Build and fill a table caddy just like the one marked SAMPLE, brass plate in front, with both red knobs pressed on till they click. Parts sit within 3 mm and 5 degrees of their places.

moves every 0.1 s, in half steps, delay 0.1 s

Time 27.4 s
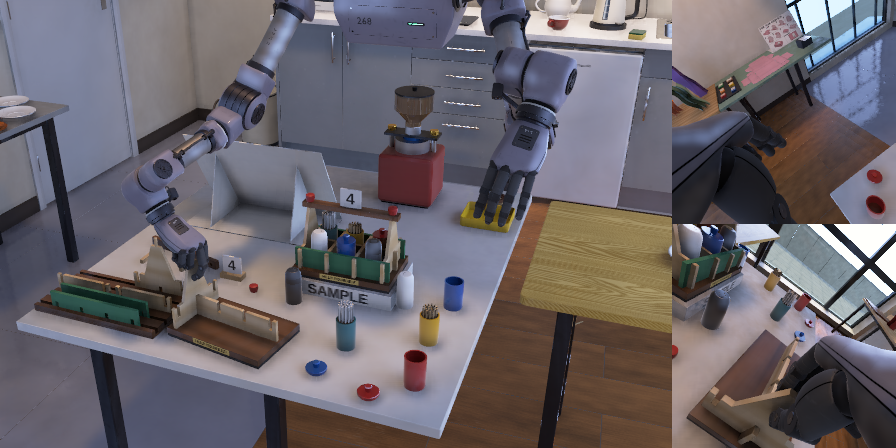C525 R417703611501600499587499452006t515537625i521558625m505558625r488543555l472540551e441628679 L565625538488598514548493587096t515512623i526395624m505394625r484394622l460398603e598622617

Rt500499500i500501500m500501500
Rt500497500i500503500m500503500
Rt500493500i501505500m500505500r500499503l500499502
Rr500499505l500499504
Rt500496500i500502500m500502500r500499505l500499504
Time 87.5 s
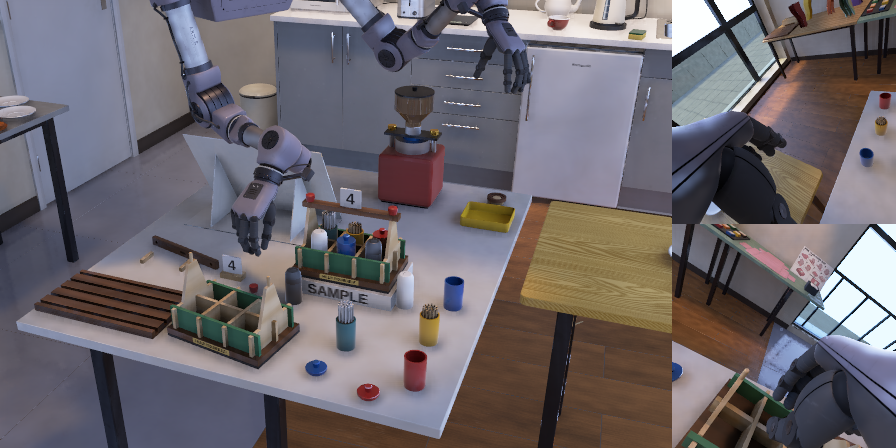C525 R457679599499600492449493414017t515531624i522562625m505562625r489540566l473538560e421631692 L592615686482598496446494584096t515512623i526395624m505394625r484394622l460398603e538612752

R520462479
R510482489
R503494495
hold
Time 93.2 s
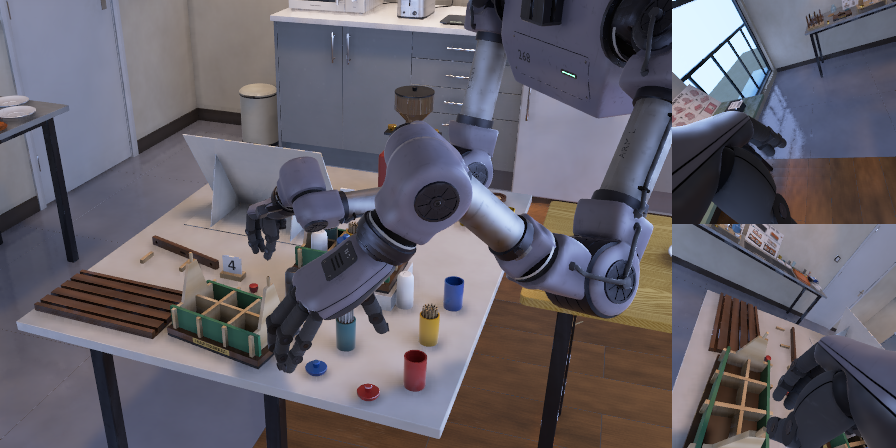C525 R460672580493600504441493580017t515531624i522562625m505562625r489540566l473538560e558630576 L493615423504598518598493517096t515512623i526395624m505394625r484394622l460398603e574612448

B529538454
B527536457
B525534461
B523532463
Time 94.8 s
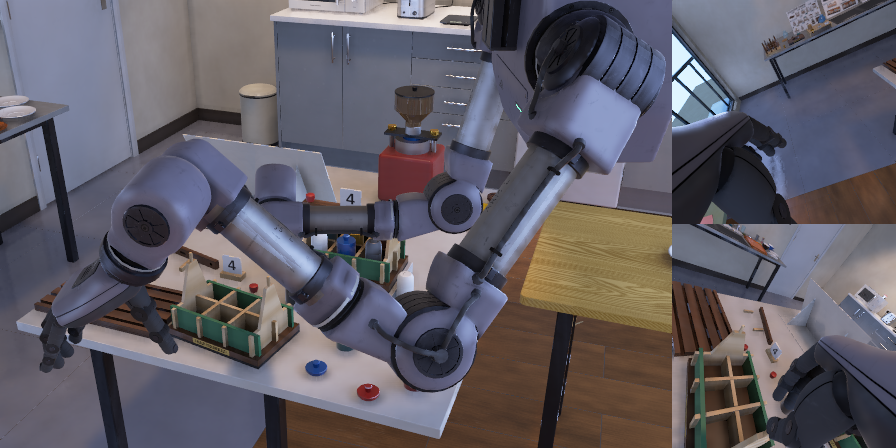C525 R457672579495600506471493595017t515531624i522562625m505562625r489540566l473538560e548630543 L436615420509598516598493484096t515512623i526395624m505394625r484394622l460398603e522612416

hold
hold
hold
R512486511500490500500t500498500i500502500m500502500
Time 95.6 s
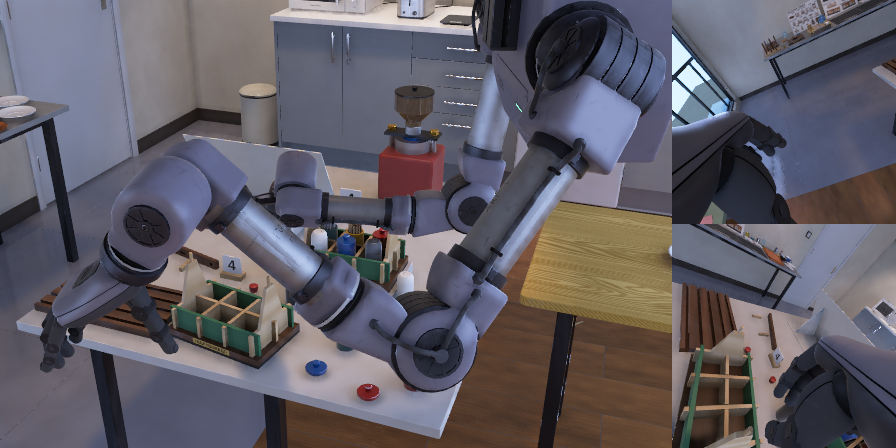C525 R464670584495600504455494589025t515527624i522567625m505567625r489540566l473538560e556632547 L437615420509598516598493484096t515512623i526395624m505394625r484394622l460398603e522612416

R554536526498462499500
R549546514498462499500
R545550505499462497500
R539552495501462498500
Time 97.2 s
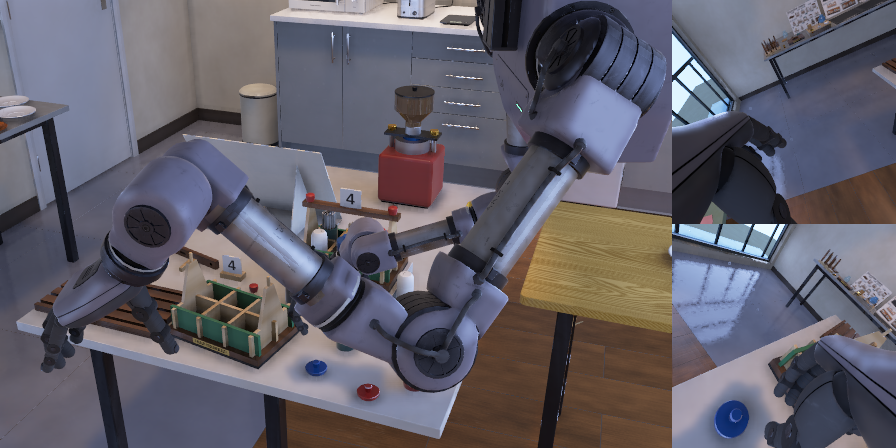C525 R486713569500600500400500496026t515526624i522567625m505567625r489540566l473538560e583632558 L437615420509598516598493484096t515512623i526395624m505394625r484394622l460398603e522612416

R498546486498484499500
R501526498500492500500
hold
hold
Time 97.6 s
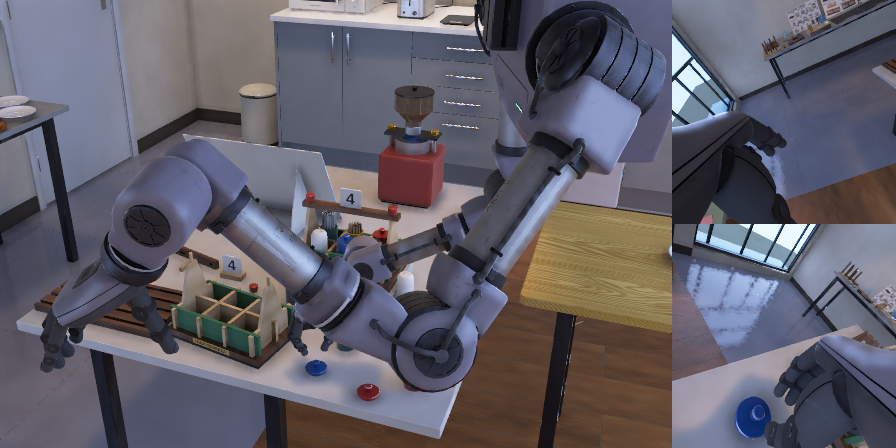C525 R485721566500600500401500485026t515526624i522567625m505567625r489540566l473538560e578633558 L437615420509598516598493484096t515512623i526395624m505394625r484394622l460398603e522612416

hold
R502512488
R505524478
R507532479
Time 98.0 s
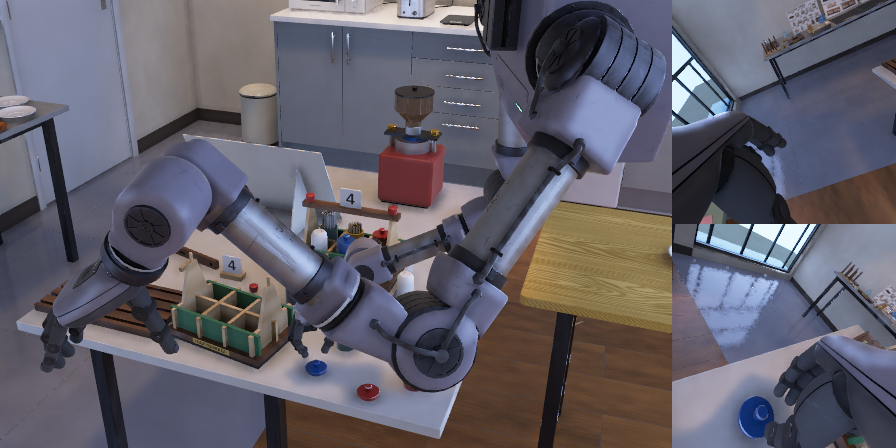C525 R486723564500600500401500485026t515526624i522567625m505567625r489540566l473538560e578633557 L437615420509598516598493484096t515512623i526395624m505394625r484394622l460398603e522612416

R503532490
R501520498
hold
hold
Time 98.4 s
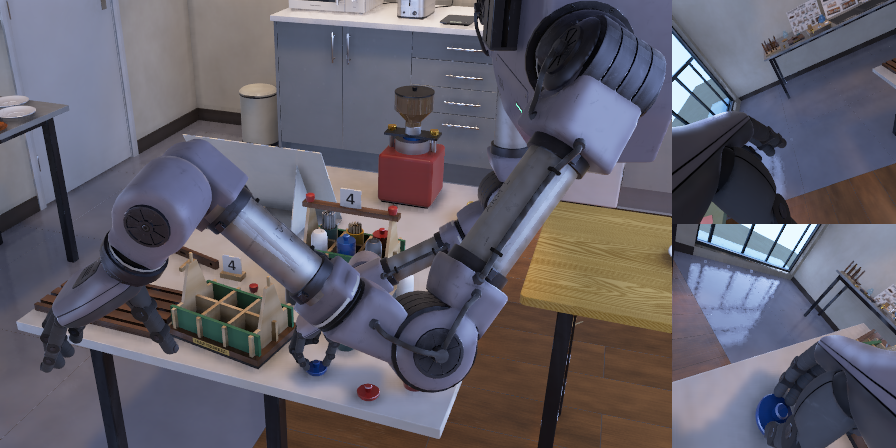C525 R486728562500600500401500485026t515526624i522567625m505567625r489540566l473538560e575633555 L437615420509598516598493484096t515512623i526395624m505394625r484394622l460398603e522612416

Rt500501500i500498500m500499500
Rt500504500i500495500m500495500
hold
Rt500504500i500501500m500495500
Rt500504500m500495500
Rm500495500
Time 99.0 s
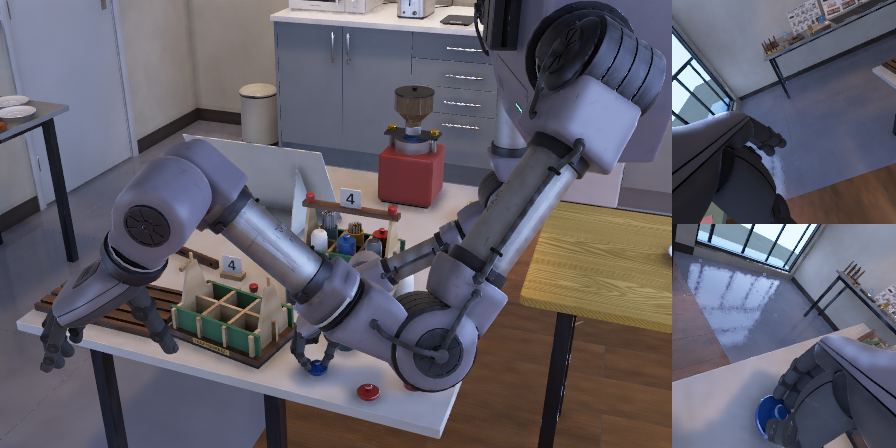C525 R486728562500600500401500485019t515529624i522565626m505562625r489540566l473538560e575633555 L437615420509598516598493484096t515512623i526395624m505394625r484394622l460398603e522612416

Rt500503500m500495500
Rt500504500m500495500
Rt500504500i500499500m500500499
Rt501503499i500497499m500498499
Rt501507498i500495499m500496498r500501498l500500498
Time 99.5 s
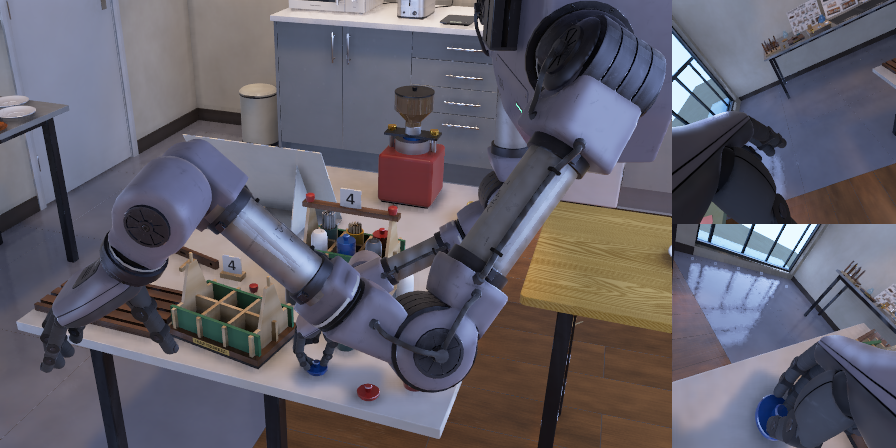C525 R486728562500600500401500485015t515532625i522567626m505557626r489540566l473538560e575633555 L437615420509598516598493484096t515512623i526395624m505394625r484394622l460398603e522612416

Rt501510496i500494498m500493497r500500497
R498498499i500496499l500500497
R500478500500504500500i500497499r500500497
R502450501500510500500t500506499i500500501r500500497l500500498
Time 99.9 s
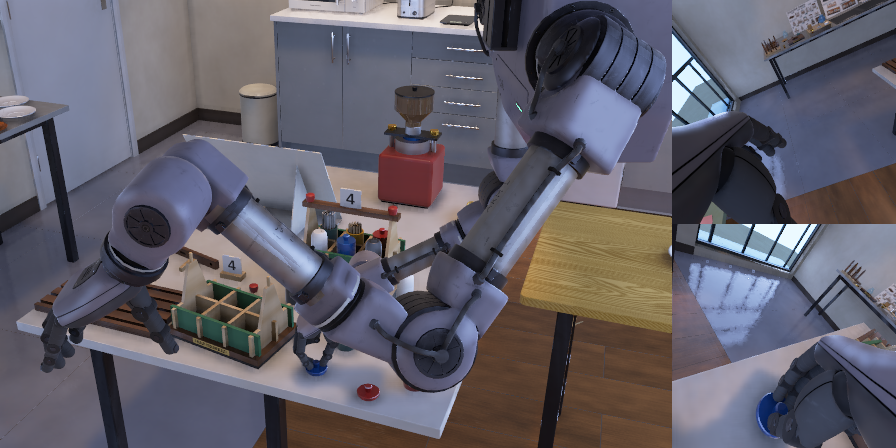C525 R487728562500600500401500485009t516535623i522561624m505557625r489540563l473538558e575633555 L437615420509598516598493484096t515512623i526395624m505394625r484394622l460398603e522612416

R506424505500518500500t499502500i500502501m500495498l500500498
R512406511500528500500t499501500r500500497l500500498
R525400522500534500500t499503499i500501500r500501498l500500498
R537404528500536500500t499506498r500501498l500501498
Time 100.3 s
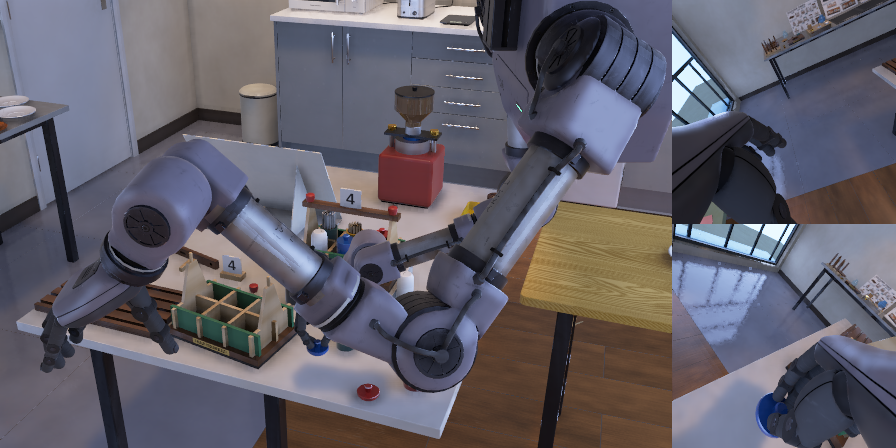C525 R488713563500600500400500499011t516534624i522562625m505557625r489540560l473538555e585632553 L437615420509598516598493484096t515512623i526395624m505394625r484394622l460398603e522612416

R550414539500536500500t500508498i500498500r500501498l500501498
R559424546500538500500t500508498m500495498r500501498
R566440555501538498500t500509497i500498499m500494497l500501498
R572454557501538498500m500493497r500501499
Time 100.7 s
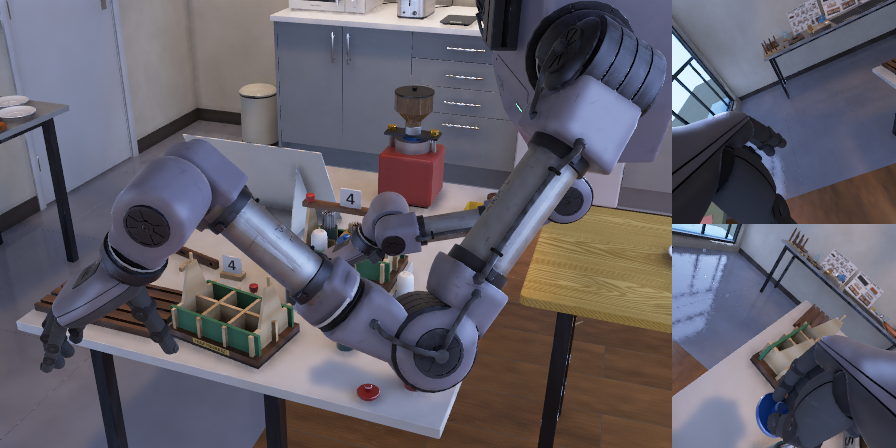C525 R498694571500600500403500525009t515535624i522561625m505557625r488541557l473539553e599628552 L437615420509598516598493484096t515512623i526395624m505394625r484394622l460398603e522612416

R573468558500538500500i500498500m500492497r500501499l500501499
R576476562502540501500i500498500m500491497l500501499
R576488562503538499500
R577494560501538498500
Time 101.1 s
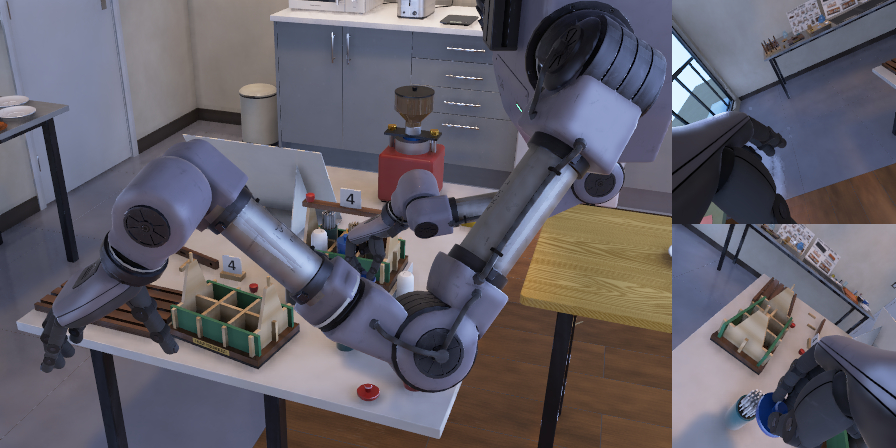C525 R514686584500600500415500552008t516535623i522560624m505557626r488543556l472540551e614621560 L437615420509598516598493484096t515512623i526395624m505394625r484394622l460398603e522612416

R579502561501538498500
R577506560500538500500
R578512563500538500500t499508498i500500499m500493497
R580518564501538498500t499506499i500501500m500494497
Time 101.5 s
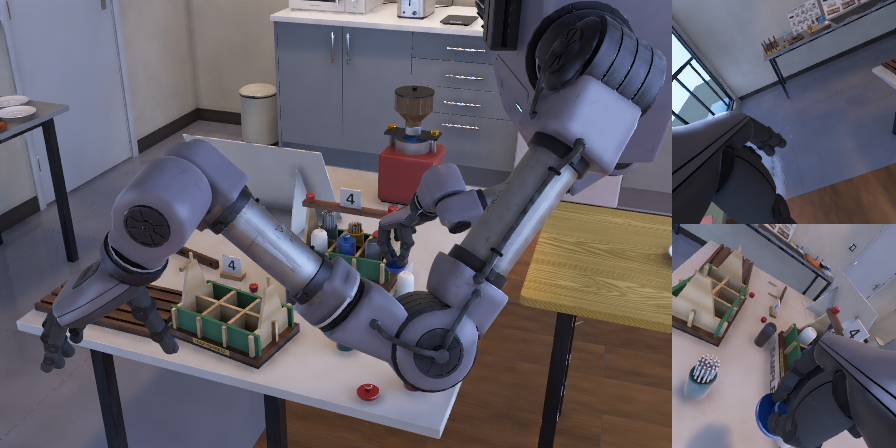C525 R531686597500600499433500574008t516535624i522559624m505556626r488543556l472540551e625612572 L437615420509598516598493484096t515512623i526395624m505394625r484394622l460398603e522612416

R580526564501540498500
R581530562502540501500
R579536561502536501500t499506498l500500501
R577544560500536500500t498504499m500495498r500500501
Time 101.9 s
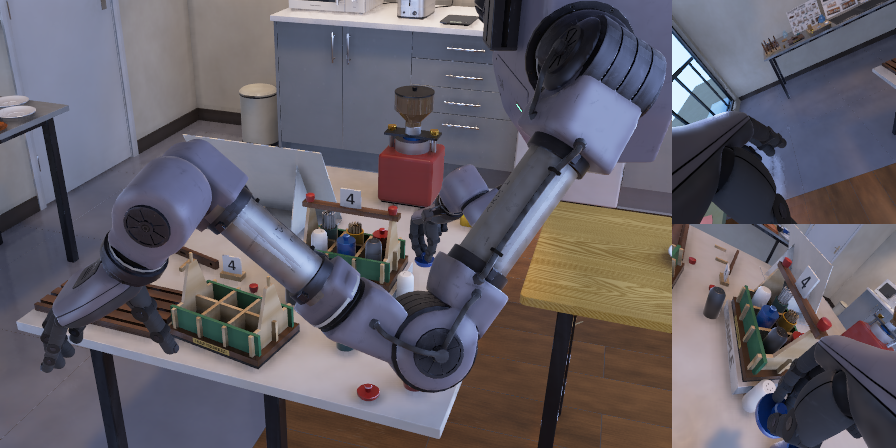C525 R548691610500600500457500590009t515534624i522560624m505557626r488543556l472540551e630603584 L437615420509598516598493484096t515512623i526395624m505394625r484394622l460398603e522612416

R570554556500534500500t498503499i500501500
R559560546501530498500t499505499r500499502l500499501
R537556528501520498500t500506498i500500501m500494497
R517544511500512500500t500508498i500499500r500500501
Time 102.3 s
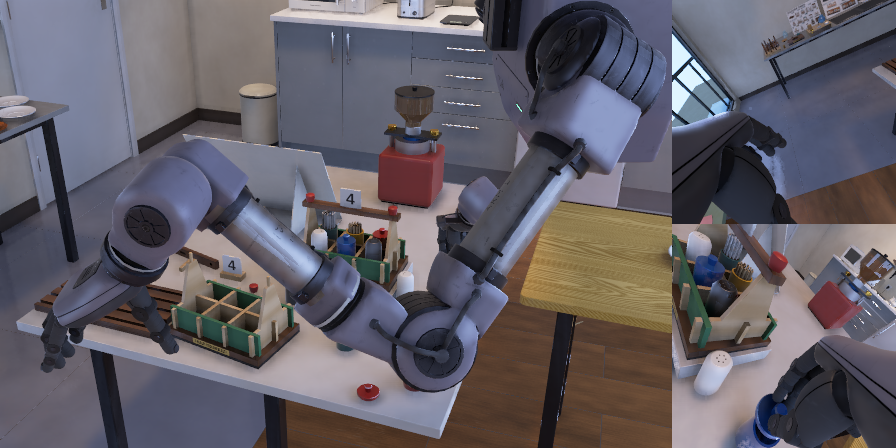C525 R563702622500600500480500598010t514534624i522561624m505557626r488542557l472540552e630601589 L437615420509598516598493484096t515512623i526395624m505394625r484394622l460398603e522612416

R505524503t500509498i500498500m500493497r500501499l500501499
Rt500507498i500499499m500494497
R500500500501500498500t500505498
Rt500503499i500502500m500495498l500500501
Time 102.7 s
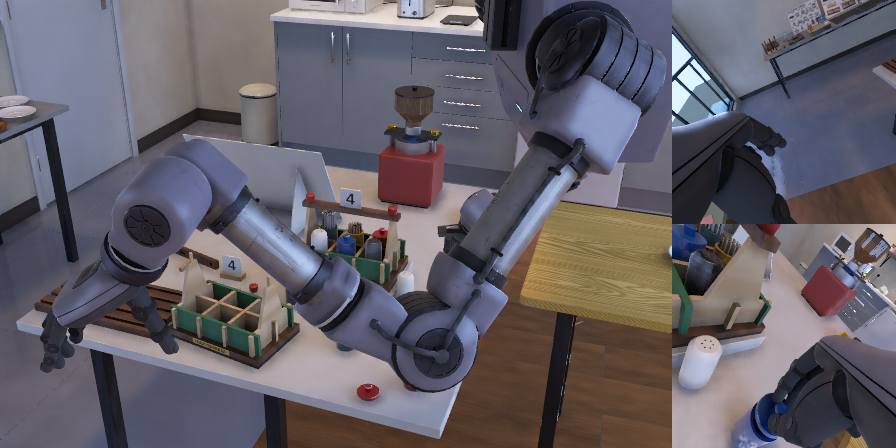C525 R565708624500600500485500599009t515535624i522560624m505557626r488543557l472540551e627605587 L437615420509598516598493484096t515512623i526395624m505394625r484394622l460398603e522612416

Rr500499501l500499502
R500500500r500499502
R500508500
R501516498
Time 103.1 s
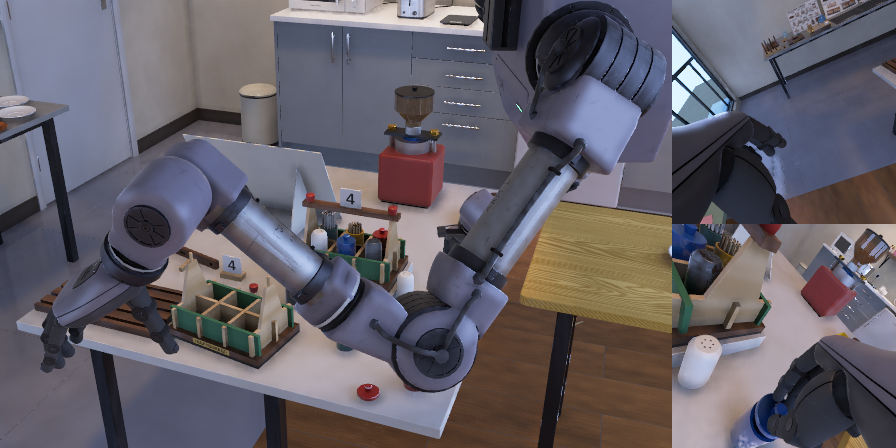C525 R565709624500600500485500599011t515533624i522562624m505557626r488542558l472539553e627605587 L437615420509598516598493484096t515512623i526395624m505394625r484394622l460398603e522612416

R501518498
R500516500
hold
hold
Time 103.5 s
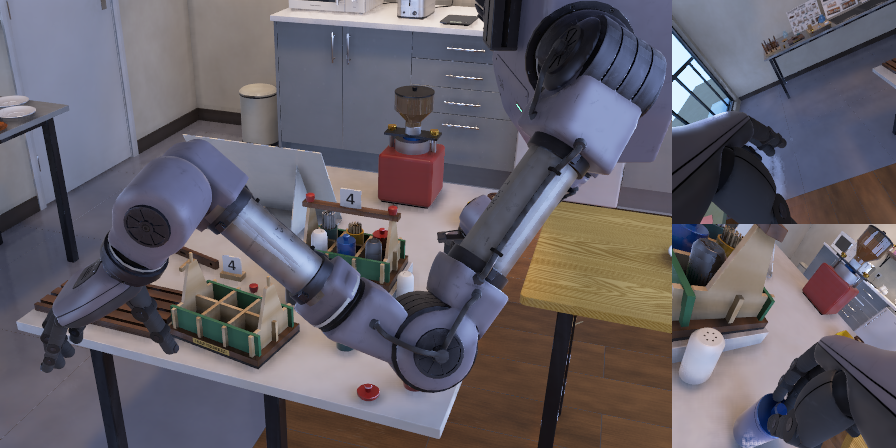C525 R565712624500600500485500599011t515533624i522562624m505557626r488542559l472539553e626607585 L437615420509598516598493484096t515512623i526395624m505394625r484394622l460398603e522612416

R502502501
hold
Rt500503499m500497498r500500501l500500501
Rt500501500m500499500r500500501l500500501
Rt500499500m500501500r500500499l500500499
Ri500501500r500500499l500500499
Rt500499500i500502500m500501500
Rt500498500i500502500m500502500
Rt500496500i500504500m500504500
Rt499495500m500505500
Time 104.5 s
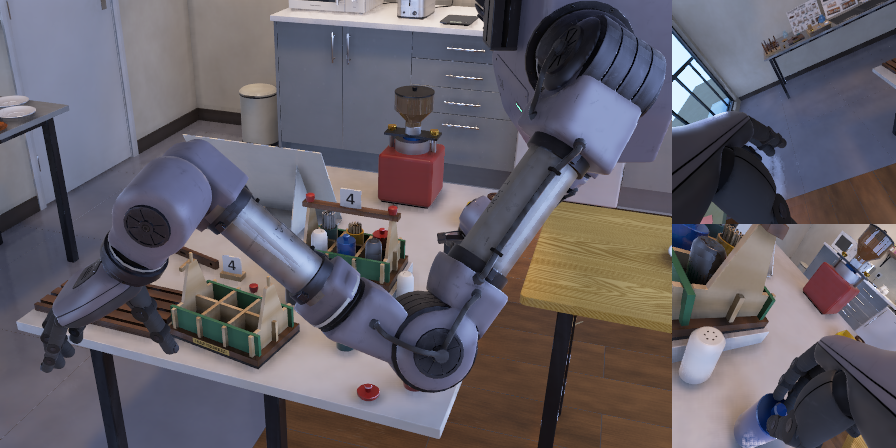C525 R565712624500600500485500599013t515532624i522563624m505558626r488542558l472539553e626607585 L437615420509598516598493484096t515512623i526395624m505394625r484394622l460398603e522612416

Rt499494500i500501500m500505500
Ri500499500
R501498498t500495500i500499500m500504500r500500501l500500501
R500486500t500494500i500505500m500511500r500499504l500499504
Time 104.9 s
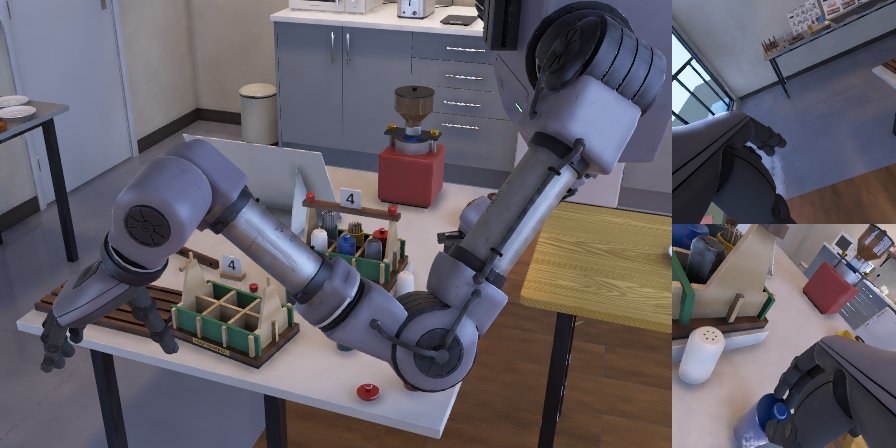C525 R566712624500600500485500599022t514527624i522565624m505563625r488542558l472539553e626607585 L437615420509598516598493484096t515512623i526395624m505394625r484394622l460398603e522612416

R500472500t501494500i501509501m500512500r500499505
R499460502t500492500i501512501m500511500r500499505l500499504
R500458500t500491500i501512501m500509500r500499504l500499503
R500478500t500491500i501510500m500508500
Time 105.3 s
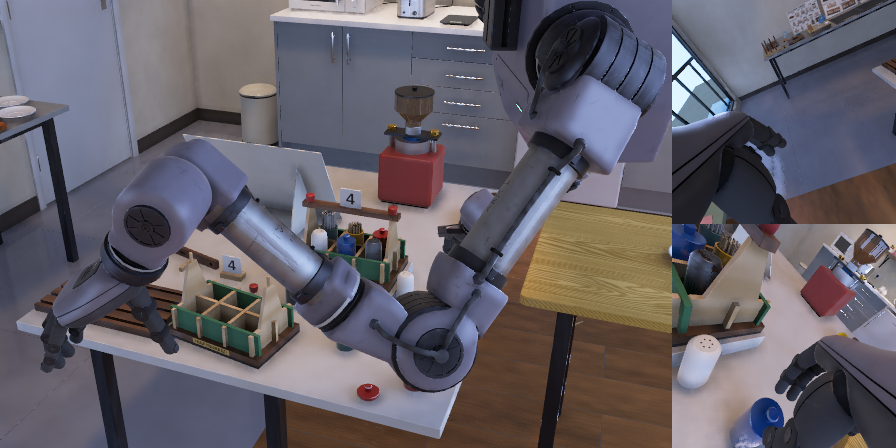C525 R566707624500600500485500599039t515520624i523573625m505575625r489541563l473538557e628604588 L437615420509598516598493484096t515512623i526395624m505394625r484394622l460398603e522612416

R500504500i501505500
Rr500500501l500500501
hold
hold
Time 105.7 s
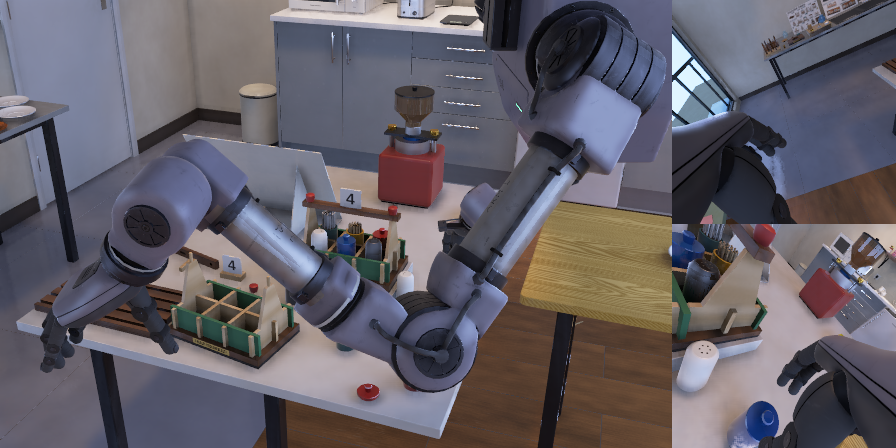C525 R565705624500600500485500599056t515512624i524582625m505582625r489540566l473538559e629602588 L437615420509598516598493484096t515512623i526395624m505394625r484394622l460398603e522612416

hold
hold
R500518500
R500534500
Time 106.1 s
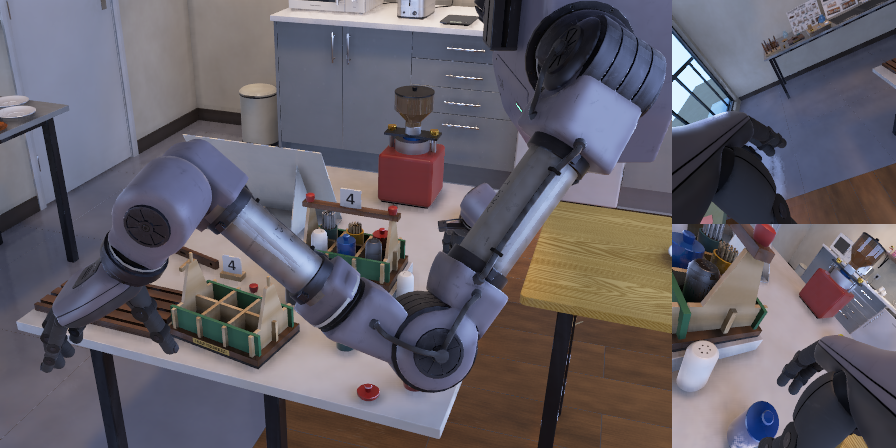C525 R566705624500600500485500599056t515512624i524582625m505583625r489540566l473538559e629602588 L437615420509598516598493484096t515512623i526395624m505394625r484394622l460398603e522612416

R498542499
R500542500
R500540500
R500532500
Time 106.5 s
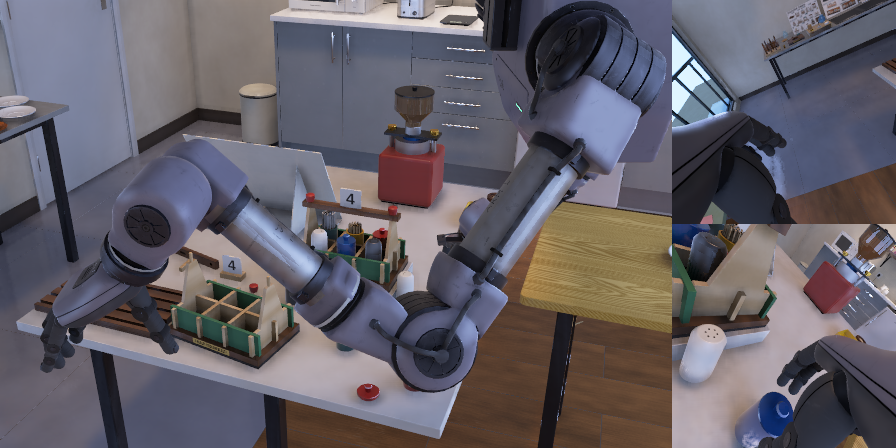C525 R566714624500600500485500599056t515512624i524582625m505583625r489540566l473538559e625608585 L437615420509598516598493484096t515512623i526395624m505394625r484394622l460398603e522612416

R500520500
hold
hold
Rt500503500i500498500m500498500
Rt500506500i500495500m500495500
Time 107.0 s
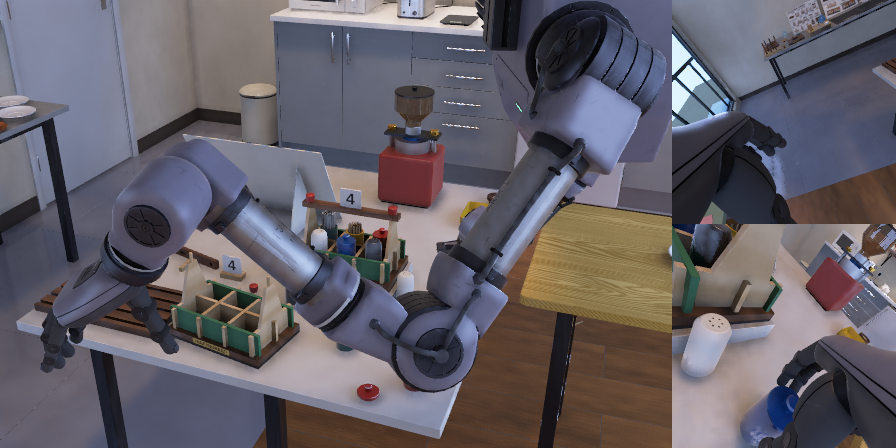C525 R565718624500600500485500599056t515512624i524582625m505583625r489540566l473538559e623611583 L437615420509598516598493484096t515512623i526395624m505394625r484394622l460398603e522612416

hold
Rt500505500i500495500m500495500
Rt500504500i500495500m500495500
Ri500495500m500495500
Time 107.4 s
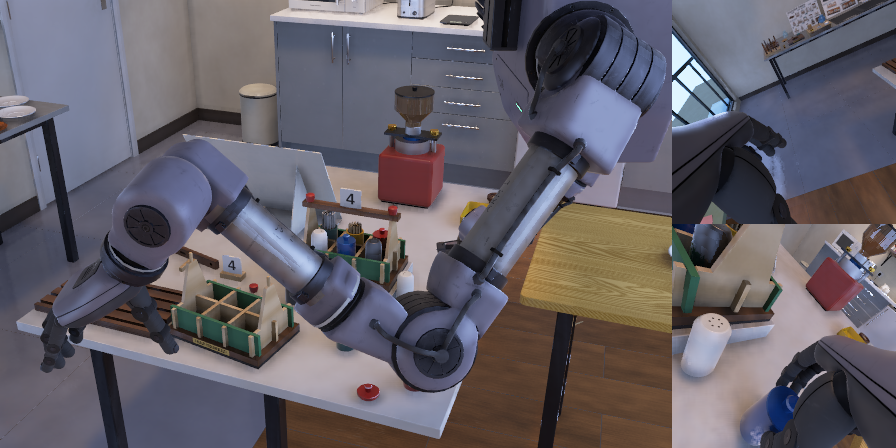C525 R565718624500600500485500599045t515517624i523577625m505577625r489540566l473538559e623611584 L437615420509598516598493484096t515512623i526395624m505394625r484394622l460398603e522612416

Rt500498500i499495500m500495500
Rt500502500i500499500m500499500
Rt501509499i500496499m500497499r500500498l500500499
Rt501518497i500495499m500495498r500500497l500500497
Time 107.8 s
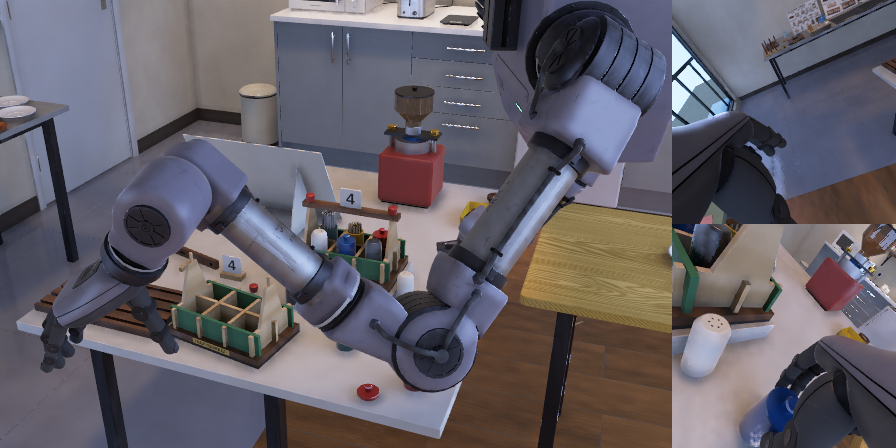C525 R565718624500600500485500599042t515517624i523573626m505574626r489540566l473538559e623611584 L437615420509598516598493484096t515512623i526395624m505394625r484394622l460398603e522612416

R500496500t501518496i499492498m500493497
R500474500500498500500t501518496i499491498m500491497r500500497
R496448500500492500500i499490498r500500497l500500498
R488422498500484500500t502517497l500500498
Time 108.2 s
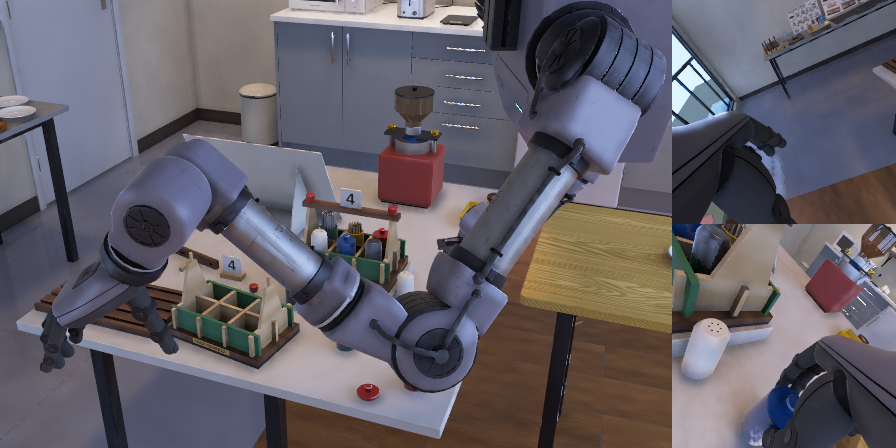C525 R565714624500600500484500599039t514520624i523573625m505574625r489540562l473538557e624609584 L437615420509598516598493484096t515512623i526395624m505394625r484394622l460398603e522612416

R478406495500478500500t502515497i499491498m500491498r500500497l500500498
R460400491499474502500t502517497l500500498
R444408487499472502500r500501497l500501498
R429420481500470500500l500501498
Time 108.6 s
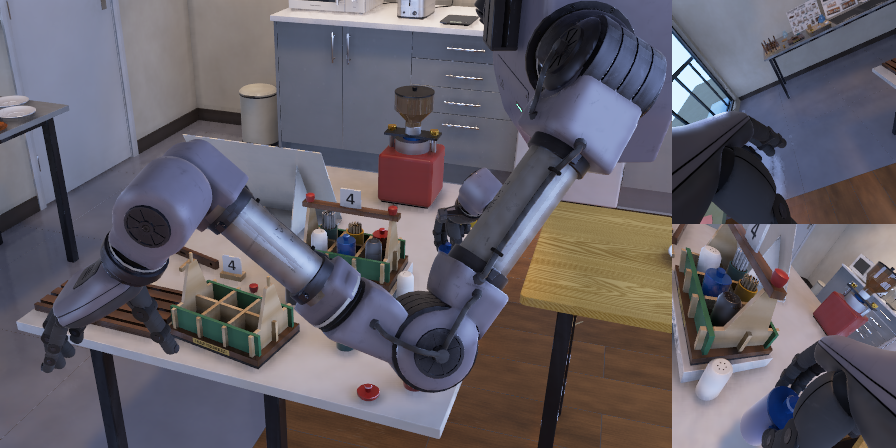C525 R559694622500600500468500595039t515519624i523573625m505573625r489540559l473538554e631597594 L437615420509598516598493484096t515512623i526395624m505394625r484394622l460398603e522612416

R419432478500470500500r500501498l500501498
R409444476500468500500
R402454476500468500500
R397464474500468500500r500501499l500501499
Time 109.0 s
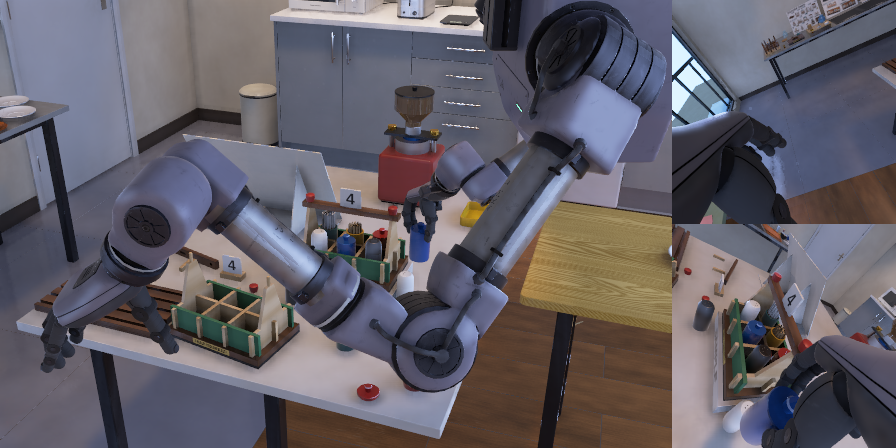C525 R541680617500600500447500585039t515519624i523573625m505573625r488541557l473539552e628593602 L437615420509598516598493484096t515512623i526395624m505394625r484394622l460398603e522612416

R395470473500466500500
R395480473499466502500
R392484474501464503500
R395490473500466500500
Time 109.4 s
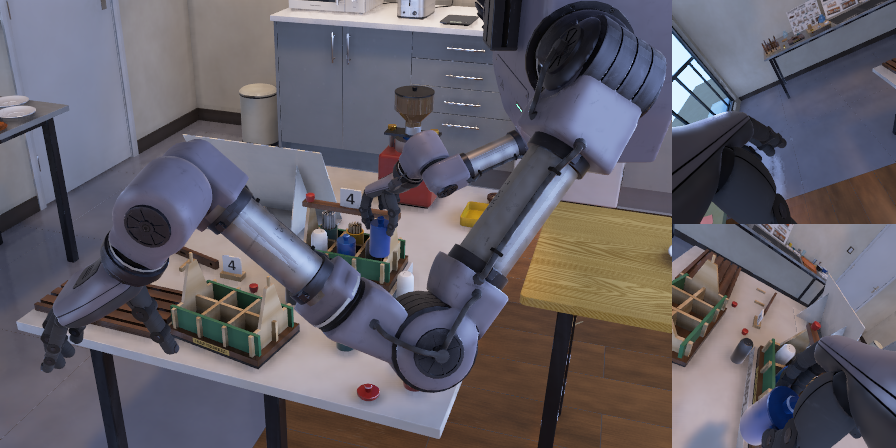C525 R518675612500600500427500569039t515519624i523573625m505573625r488542556l472540551e617604602 L437615420509598516598493484096t515512623i526395624m505394625r484394622l460398603e522612416

R393494472500466500500
R390500473500466500500
R393504472500464500500
R393508472499466502500
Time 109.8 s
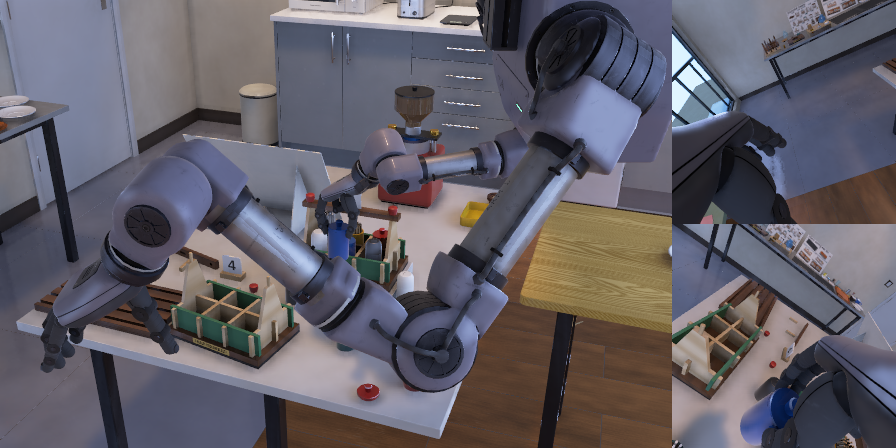C525 R495675606500600500412501548038t515520624i523572625m505573625r488542556l472540551e601619595 L437615420509598516598494484096t515512623i526395624m505394625r484394622l460398603e522612416

R395510473501466503500
R395514473502466501500
R394518474500468500500
R394522474500468500500
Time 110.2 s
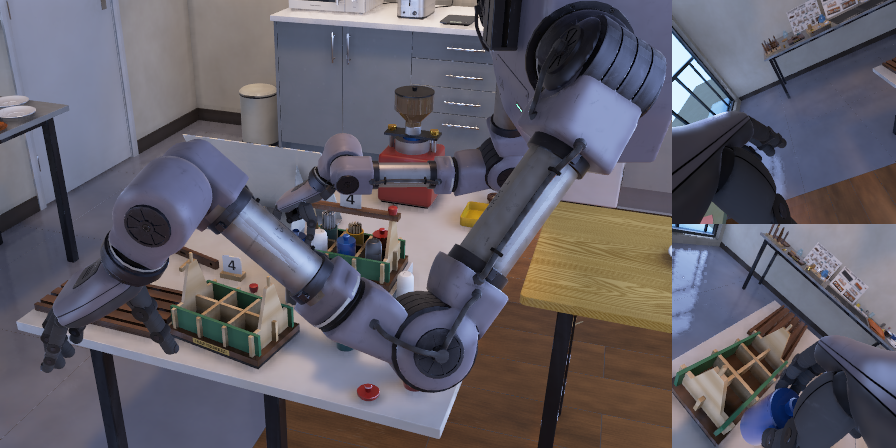C525 R472678600500600500403500524038t515520624i523572625m505573625r488542556l472540551e580628586 L437615420509598516598493484096t515512623i526395624m505394625r484394622l460398603e522612416

R397526474501470503500
R401532474501472503500
R401540474500472500500
R408546477500474500500
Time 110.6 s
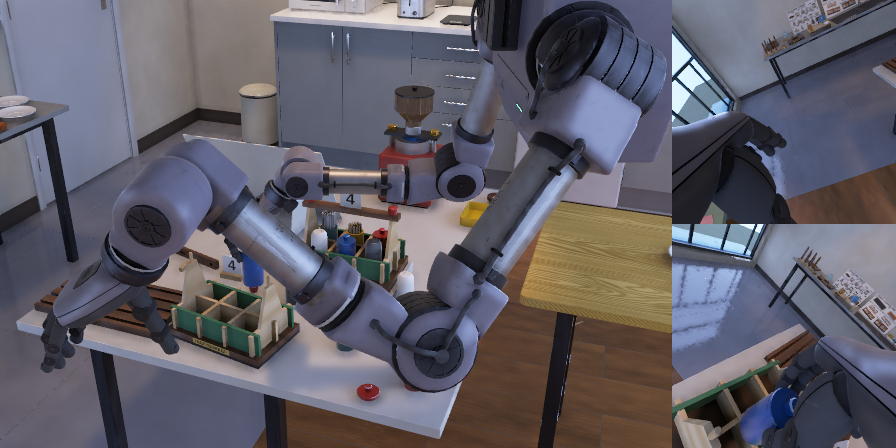C525 R450684594500600500400500502038t515520624i523572625m505573625r488542556l472540551e556630579 L437615420509598515598493484096t515512623i526395624m505394625r484394622l460398603e522612416

R422552482502476501500
R450554488502482501500
R478544495500490500500
R496526500
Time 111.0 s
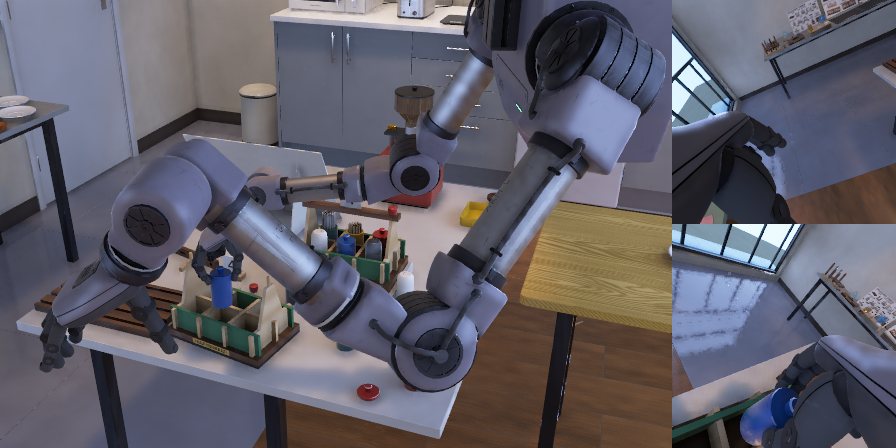C525 R435695590500600500401500486038t515520624i523572625m505573625r488542556l472540551e534624574 L437615420509598516598494484096t515512623i526395624m505394625r484394622l460398603e522612416

R502510501
hold
hold
hold
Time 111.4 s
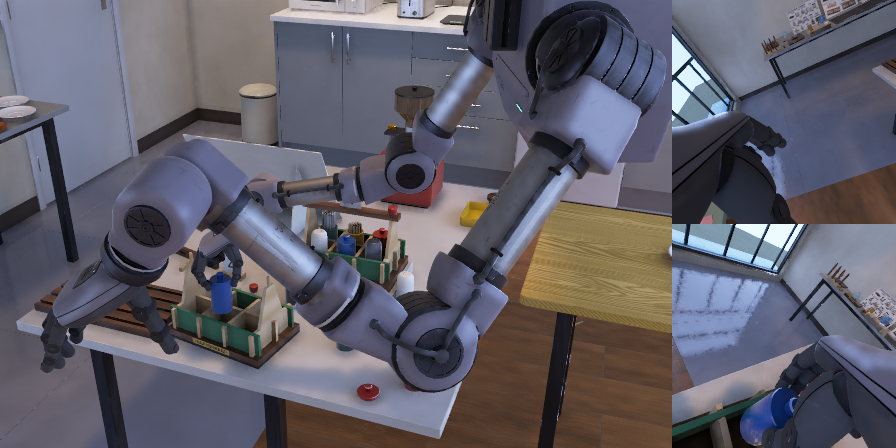C525 R435697590500600500401500485038t515520624i523572625m505573625r488542556l472540551e532623574 L437615420509598516598493484096t515512623i526395624m505394625r484394622l460398603e522612416

hold
R499510497506500501500
R498520495511500501500
R499528493
R499530497
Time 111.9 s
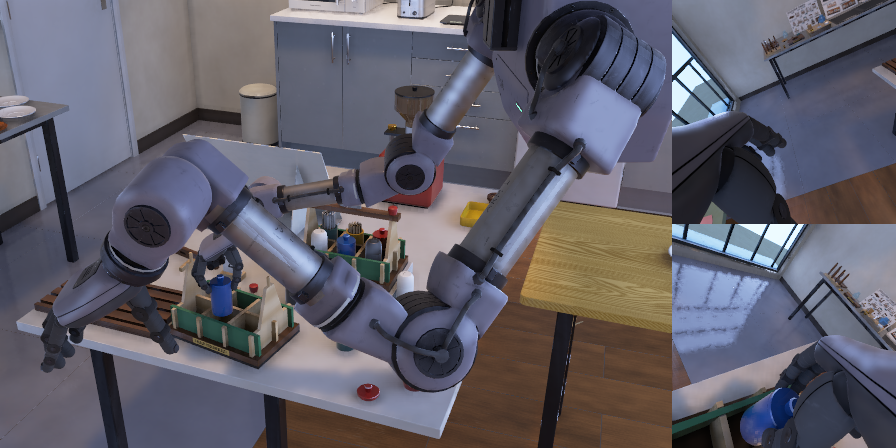C525 R435699590500600504401500486038t515520624i523572625m505573625r488542556l472540551e532623572 L437615420509598516598493484096t515512623i526395624m505394625r484394622l460398603e522612416

R499538502
R498544499
R498542499
R500536500
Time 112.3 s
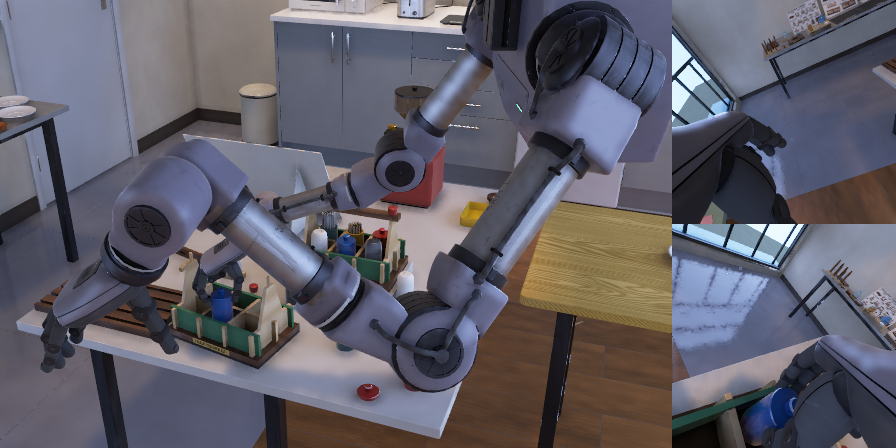C525 R435708590500600504401501486038t515520624i523572625m505573625r488542556l472540551e526620571 L437615420509598516598493484096t515512623i526395624m505394625r484394622l460398603e522612416

R501520503
hold
hold
hold
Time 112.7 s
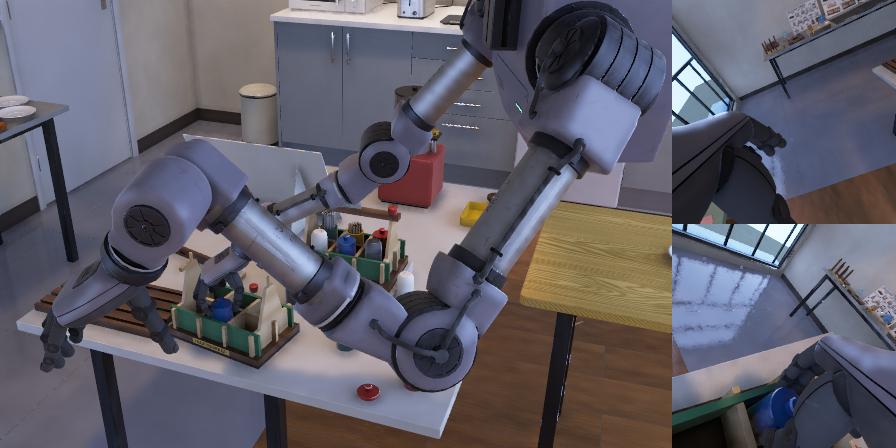C525 R435712590500600504401500486038t515520624i523572625m505573625r488542556l472540551e520617570 L437615420509598516598493484096t515512623i526395624m505394625r484394622l460398603e522612416

R500502500t501509499i500496500m500495499
Rt500499500i500499500m500499500
Ri500501500m500501500
hold
Rt500500499i500502500m500501500
